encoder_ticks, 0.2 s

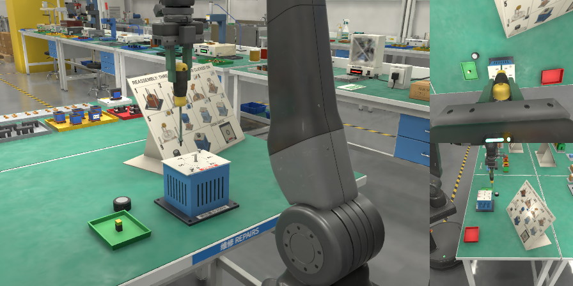R joints 37 23 63 0 93 -2, 414 -345 308, 0 0 -100, -57 -82 0, 31. Torso joints 347. Base. Camera 86 553 469, 25 -91 -32, -96 -26 1
2465,2315,2769,2047,3105,2030,31,347,0,0,2048

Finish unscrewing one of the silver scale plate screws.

2495,2304,2775,2047,3111,1943,21,347,0,0,2048
